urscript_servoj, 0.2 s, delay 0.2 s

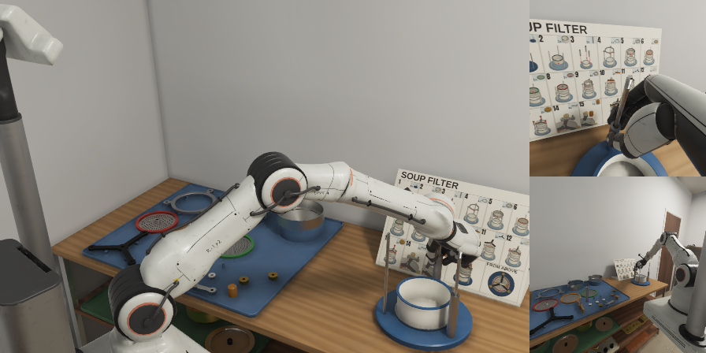R joints 24 49 70 36 35 -35, 844 -212 138, 16 39 -91, 92 -39 -1, 12, tips 21 48 176, 33 81 178, 9 83 178, -14 61 79, -31 59 72. Torso joints 519. Base. Camera -415 -874 1036, 62 66 -42, 71 -70 -4
servoj([0.4263, 0.8574, 1.2134, 0.6244, 0.6103, -0.6152])
rq_move(232)
set_thumb([0.021, 0.048, 0.176])
set_index([0.033, 0.081, 0.178])
set_middle([0.009, 0.083, 0.178])
set_ring([-0.014, 0.061, 0.079])
set_little([-0.031, 0.059, 0.072])
set_torso([0.519])
set_base([0.000, 0.000, 0.0000])

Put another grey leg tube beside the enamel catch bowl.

servoj([0.4263, 0.8579, 1.2127, 0.6248, 0.6123, -0.6148])
rq_move(208)
set_thumb([0.020, 0.041, 0.177])
set_index([0.034, 0.090, 0.178])
set_middle([0.009, 0.091, 0.178])
set_ring([-0.014, 0.060, 0.081])
set_little([-0.031, 0.058, 0.074])
